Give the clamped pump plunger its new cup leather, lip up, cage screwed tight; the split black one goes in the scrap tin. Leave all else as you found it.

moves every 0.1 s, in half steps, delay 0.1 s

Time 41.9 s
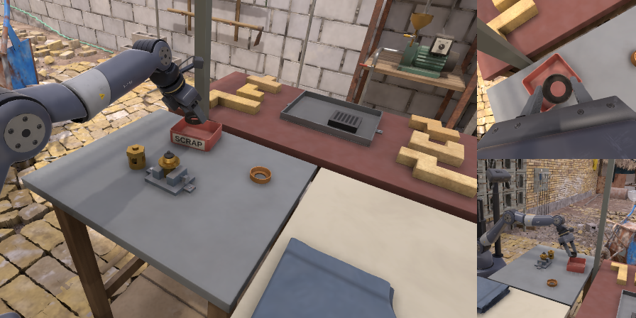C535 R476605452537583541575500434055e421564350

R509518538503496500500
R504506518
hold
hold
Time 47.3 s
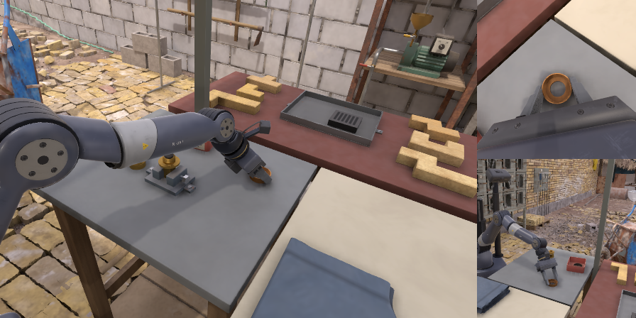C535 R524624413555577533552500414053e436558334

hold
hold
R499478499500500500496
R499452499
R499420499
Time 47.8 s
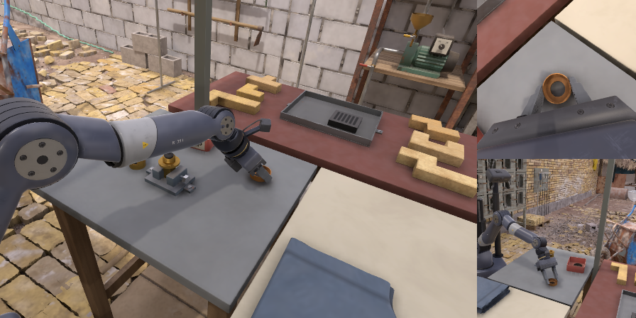C535 R524620413555577533552500414052e435557333

R500402497
R499394499
R493398496500498500506
R469406494
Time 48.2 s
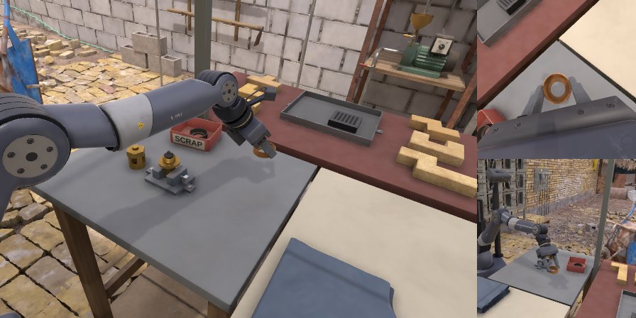C535 R523599413555577533552500415052e434555332

R445422489501498499500
R420454486501496499500
R404482481500494500500
R397494482500494503500
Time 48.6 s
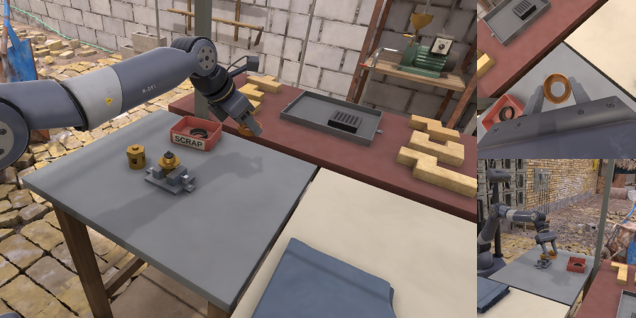C535 R508588410554576535555500416051e422545324

R396498481500494503500
R396500481500494500500
R397500482500494500500
R399500481499494501500
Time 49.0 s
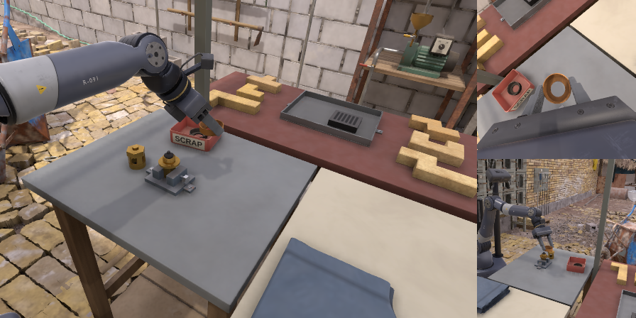C535 R485588407553576538558500419051e409537313

R404506481
R420522486500496500500
R444540490500496500500
R469548494
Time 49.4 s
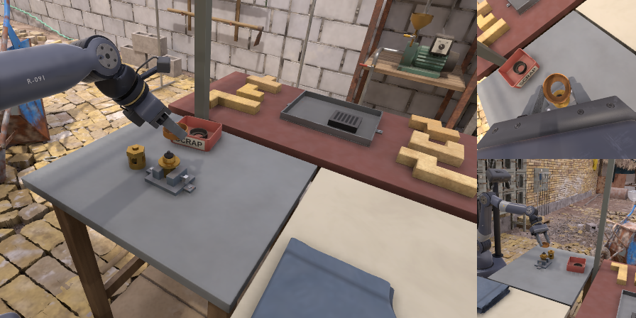C535 R468593404552576539561499421051e401534306

R486548497
R494544497
R499536499
R501518499
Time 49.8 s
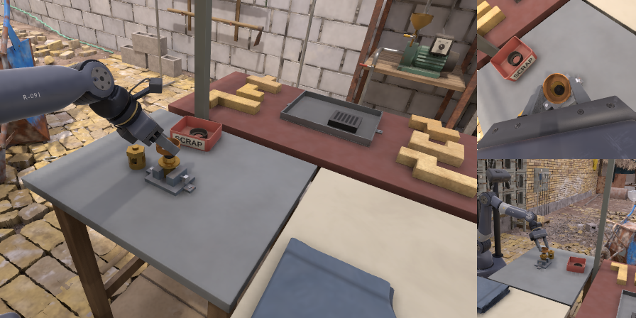C535 R466602403551577539561500421051e401535307

R501506499
hold
hold
R500498497
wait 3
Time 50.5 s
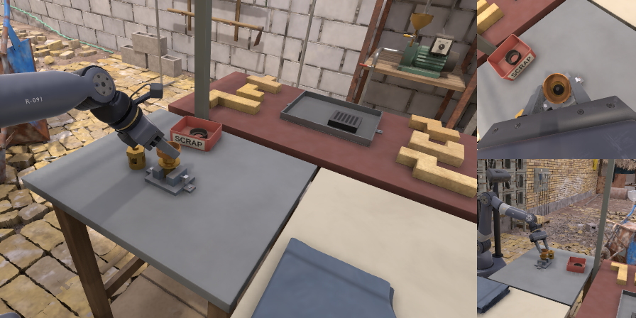C535 R466603403551577539561500421051e401535307

hold
hold
R501498499
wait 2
R500500497
hold
R500506497
R500512497
R500518497
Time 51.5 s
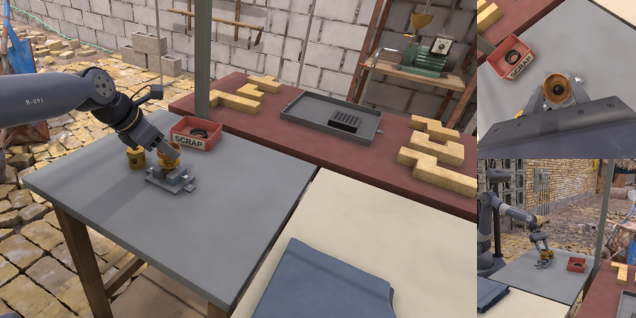C535 R466605403551577539561500421051e402535307

R499518499
R500520497
R501524499
hold
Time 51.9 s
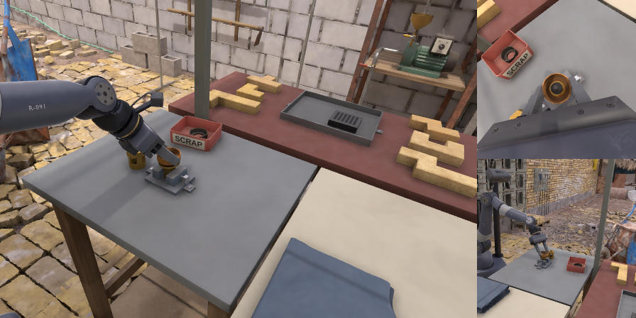C535 R466609403551577539561500421053e402535309

R500500497500500500506
R500500497
R500500497501500501506
hold
hold
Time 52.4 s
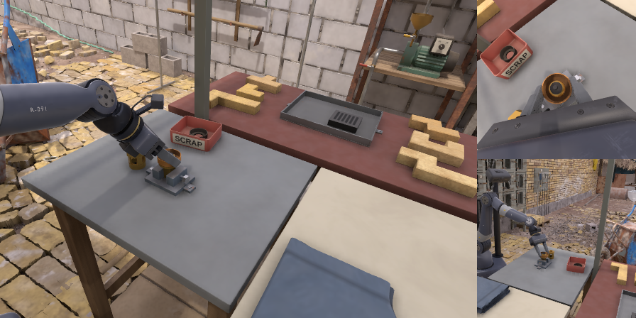C535 R466609403551576540561500421054e402535308

R500500497500500500514
hold
R500498500
hold
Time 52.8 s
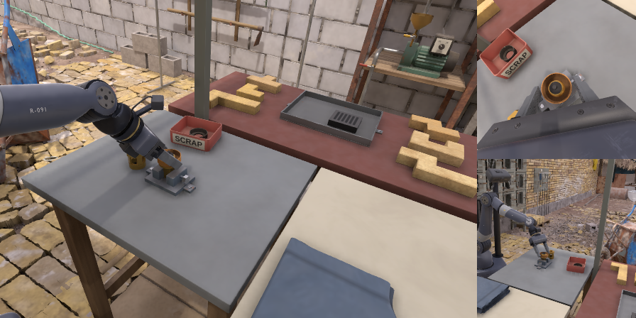C535 R466609403551576540561500421068e402535308

R497488497
R493468493
R482448493496500504500
R468432498490500513500
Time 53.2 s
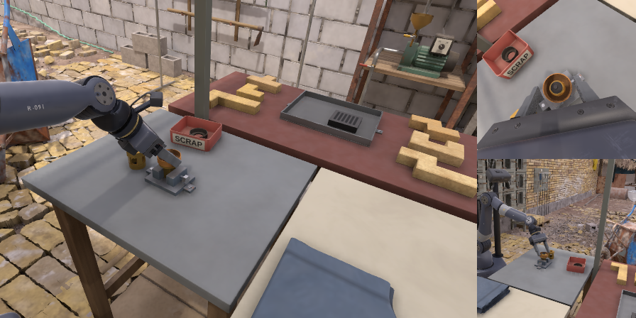C535 R465605402551577539561500421068e401534306

R453442512482500525500
R439470531471500539500
R428498547462500550500
R424508551459500553500
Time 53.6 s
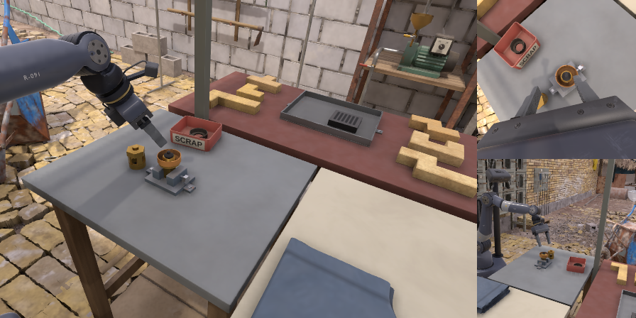C535 R453595407532591525561500421068e404538317

R433524545465500547500
R450550531474500536500
R471560516484500524500
R487550507
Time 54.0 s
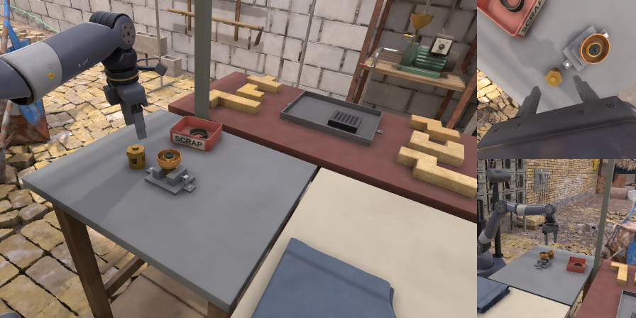C535 R441603416502600502561500421068e410548336

R497532500
R499514499500500500500
hold
hold
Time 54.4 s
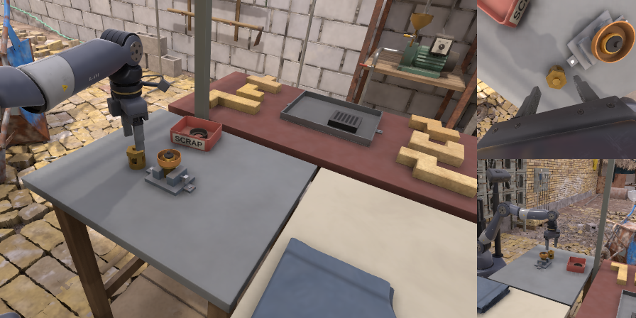C535 R440609416500600500561500421068e411549337

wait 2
R501512499500500500497
R503524497500500500493
R502532496
R500532497
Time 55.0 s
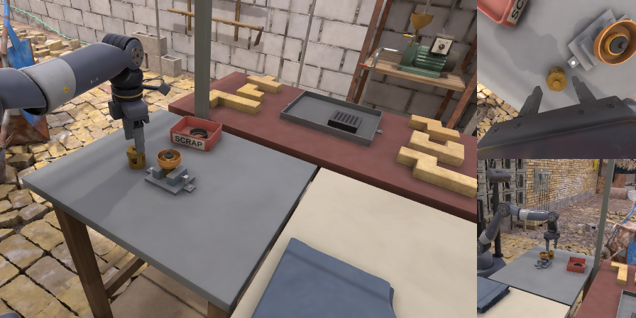C535 R440612416500600500561500421061e411549337

R499528499
R499522499
R500510497
R500502497500500500497
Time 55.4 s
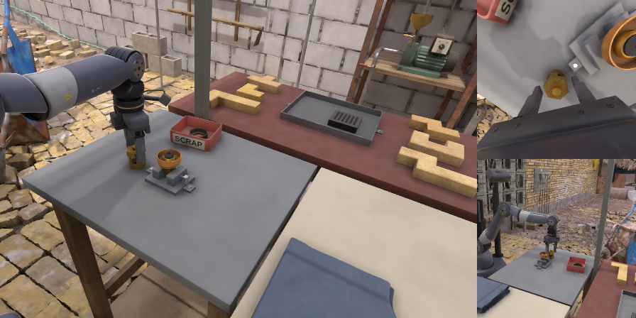C535 R440618416500600500561500421061e411549337

hold
R500498497500500500471
hold
hold
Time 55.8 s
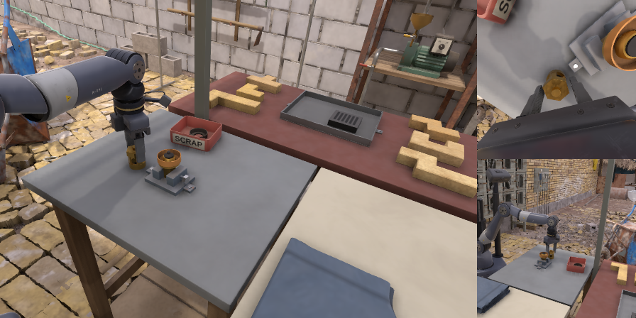C535 R440618416500600500561500421045e411549337

hold
hold
hold
R500478500
R500454500
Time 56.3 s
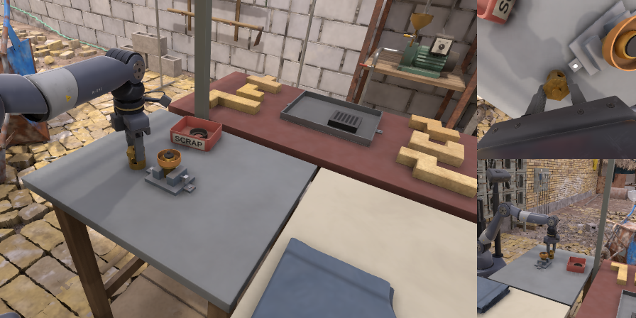C535 R440617416500600500561500421042e411549337

R499434499
R500422497
R503418494
R513422490
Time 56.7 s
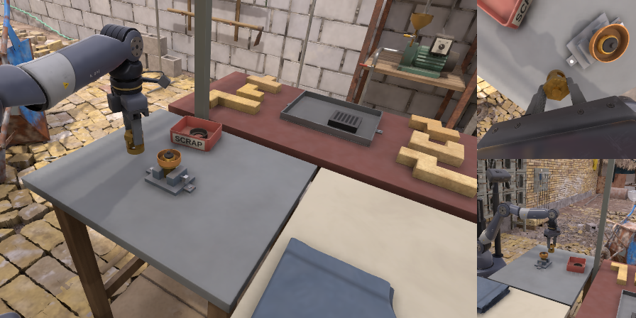C535 R440602416500600500561500421042e411549337

R529436481
R547452471
R559470463
R564488460
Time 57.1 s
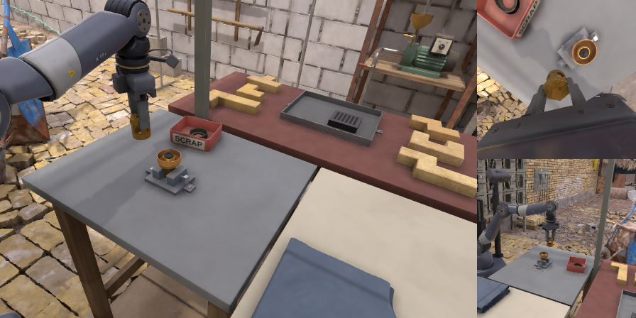C535 R450591411500600500561500421042e415549335

R566496459
R563500462
R549506470
R532510481
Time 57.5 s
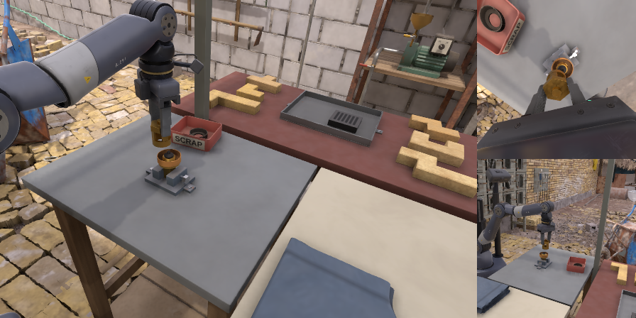C535 R463592403500600500561500421042e420549332

R514506489
hold
hold
hold
hold
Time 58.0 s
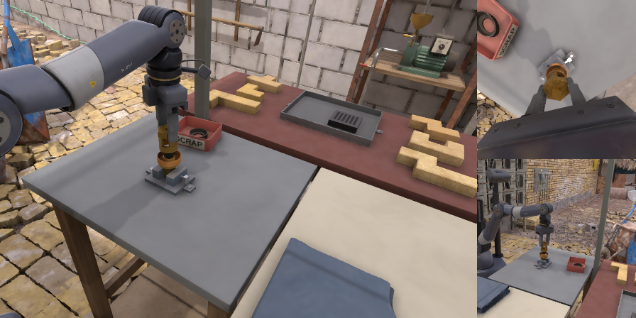C535 R465593402500600500561500421042e421549332

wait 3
R499508496
R499518496
R499520496
R500516497
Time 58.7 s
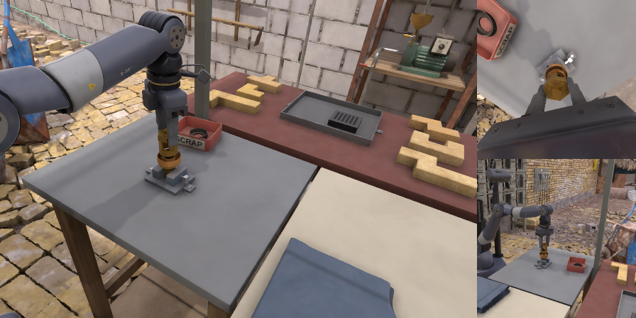C535 R465597402500600500561500421042e420548331

R500514497
R499512499500504500500
R497506497500522500500
R499502496500548500500
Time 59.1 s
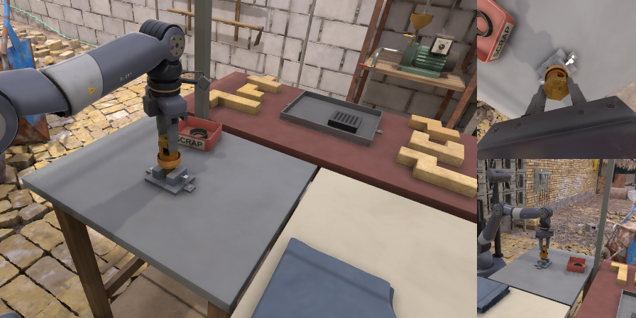C535 R464599402500600500555500417042e420548331

R499502496500576500500
R499502496500600500500
R499502496500610500500
R499502496500612500500
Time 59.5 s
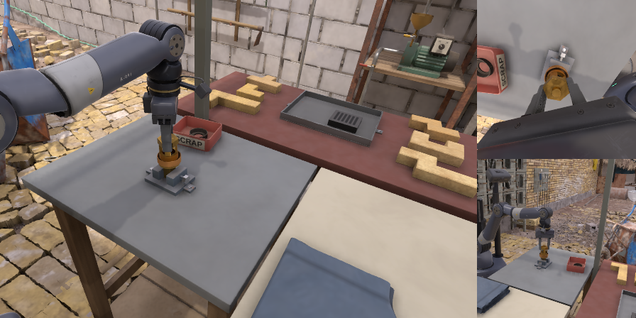C535 R464600402500600500492500400042e420548331

R499502496500612500500
R499504496500612500500
R499502496500614500500
R499502496500612500500
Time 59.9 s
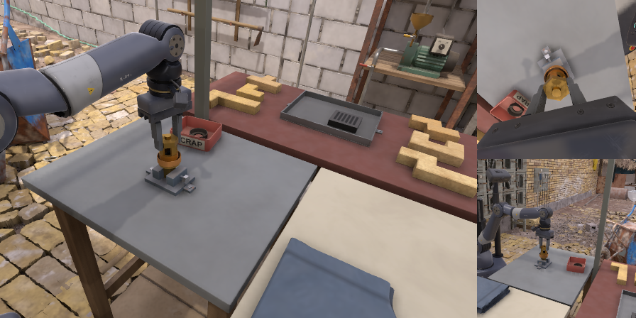C535 R464600402500600500421500439042e420548331

R499502496500612500500
R499502496500610500500
R499502496500612500500
R499502496500610500500
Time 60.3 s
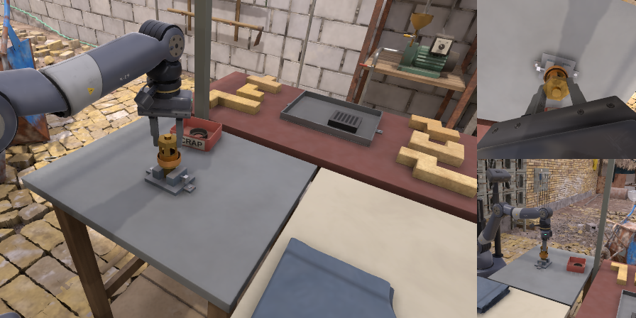C535 R464600402500600500401500517042e420548331

R499500496500612500500
R499500496500612500500
R499500496500612500500
R499500496500610500500
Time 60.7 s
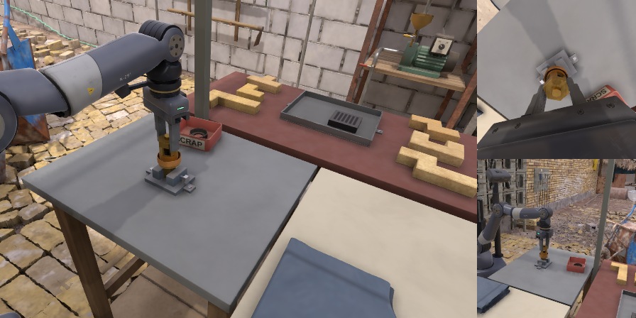C535 R464600402500600500446500584042e420548331

R499500496500612500500
R499500496500612500500
R499498496500610500500
R499498496500612500500
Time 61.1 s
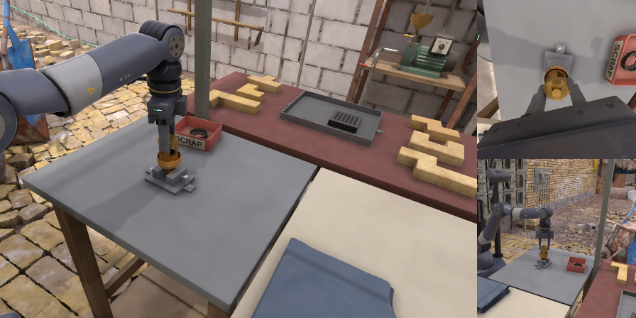C535 R464600402500600500524500597042e420548331

R499498496500614500500
R499498496500612500500
R499498496500612500500
R499498496500612500500
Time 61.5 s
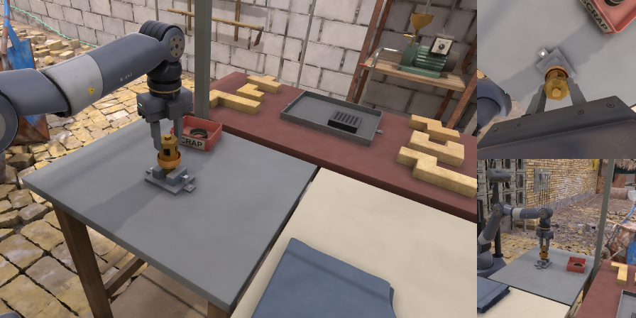C535 R464600402500600500588500548042e420548331

R499498496500614500500
R499498496500604500500
R499498496500564500500
R499498496500524500500
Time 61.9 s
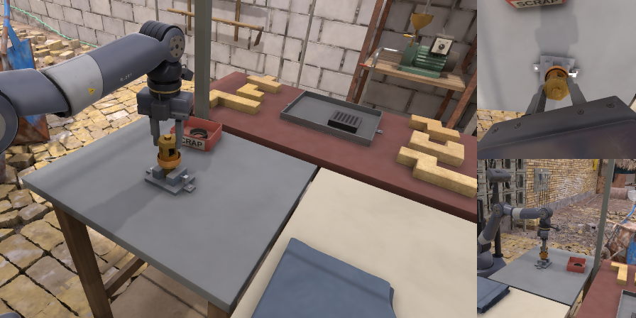C535 R464600402500600500598500481042e420548331

hold
hold
R499500496500500500514
hold
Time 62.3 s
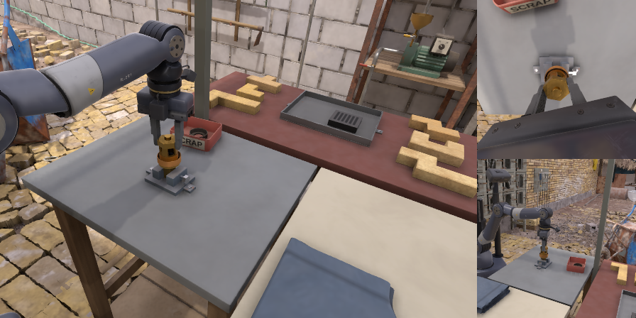C535 R464600402500600500598500479044e420548331

hold
hold
R499498499500492500500
R499498499500452500500
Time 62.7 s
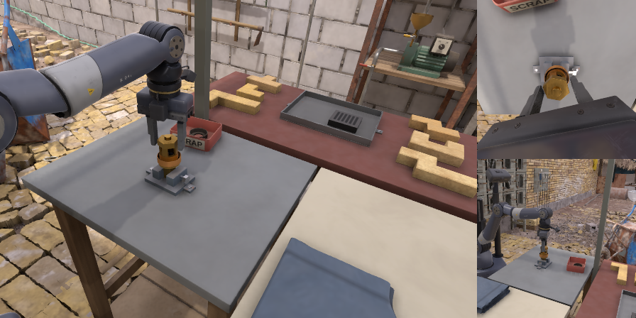C535 R464600402500600500598500481056e420548331

R500498497501408501500
R500498497501388501500
R500498497500384500500
R499498499501384499500
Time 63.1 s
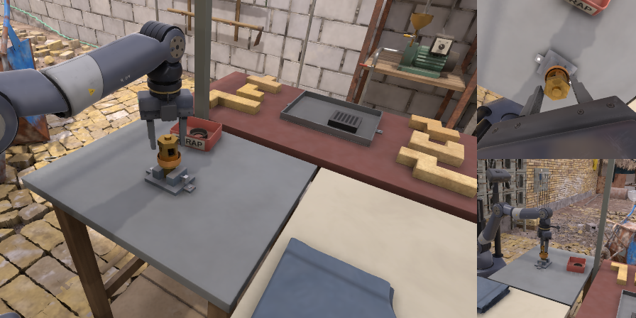C535 R464600402500600500584500554056e420548331

R500496497500382500500
R500496497500384500500
R500498497500386500500
R500498497500384500500
